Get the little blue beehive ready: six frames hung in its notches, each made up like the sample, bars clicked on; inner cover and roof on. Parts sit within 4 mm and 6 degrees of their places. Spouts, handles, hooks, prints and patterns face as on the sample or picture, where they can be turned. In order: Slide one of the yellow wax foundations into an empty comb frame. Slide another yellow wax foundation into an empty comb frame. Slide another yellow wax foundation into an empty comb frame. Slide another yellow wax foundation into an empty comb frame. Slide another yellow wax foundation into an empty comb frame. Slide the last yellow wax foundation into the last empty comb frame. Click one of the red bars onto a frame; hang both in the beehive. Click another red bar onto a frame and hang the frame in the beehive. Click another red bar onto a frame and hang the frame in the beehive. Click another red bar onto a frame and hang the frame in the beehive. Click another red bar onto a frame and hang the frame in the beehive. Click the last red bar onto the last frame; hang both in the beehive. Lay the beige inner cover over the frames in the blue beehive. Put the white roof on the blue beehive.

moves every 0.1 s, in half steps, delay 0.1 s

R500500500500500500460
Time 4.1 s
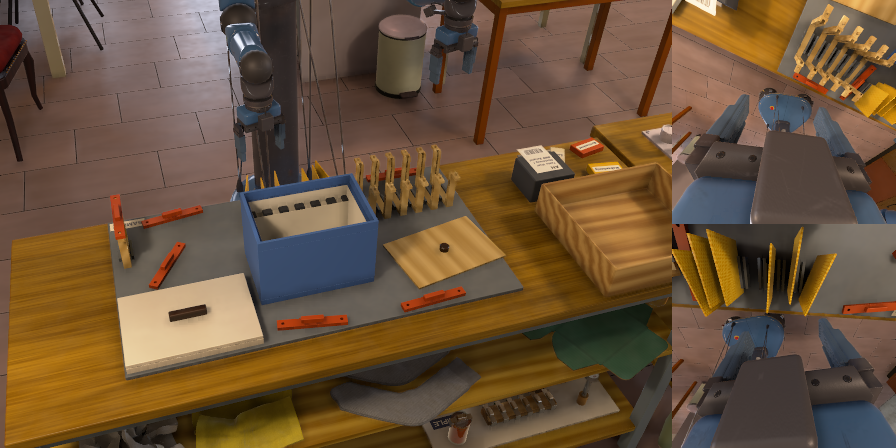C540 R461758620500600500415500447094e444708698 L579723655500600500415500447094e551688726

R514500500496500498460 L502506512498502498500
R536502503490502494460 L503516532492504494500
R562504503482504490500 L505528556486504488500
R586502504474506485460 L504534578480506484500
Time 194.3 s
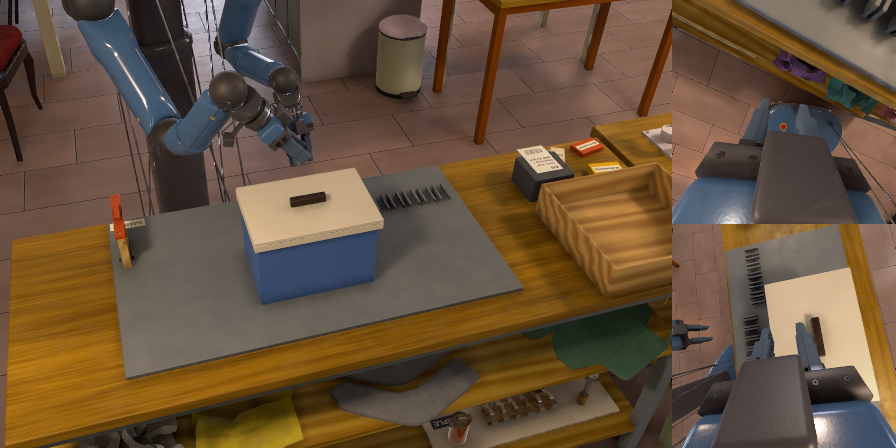C540 R489726575562577518529500404034e412737604 L485795661521592467416500446039e430749748

hold
hold
hold
hold
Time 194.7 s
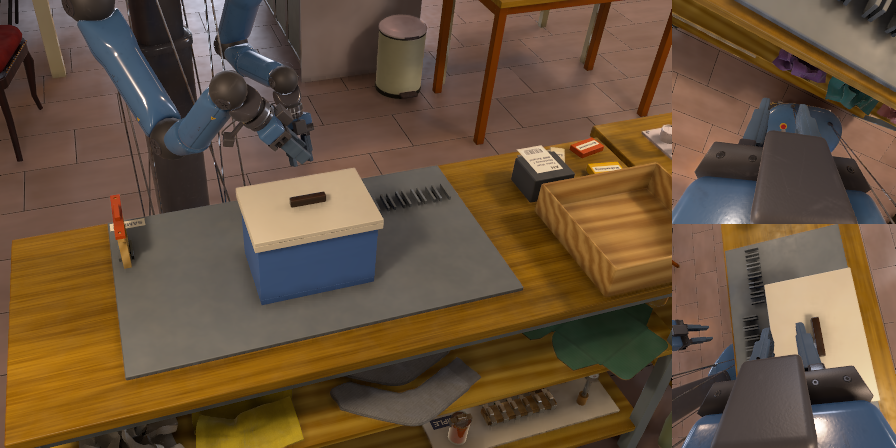C540 R489726575562577518529500404034e412737604 L485795661521592467416500446039e430749748

done
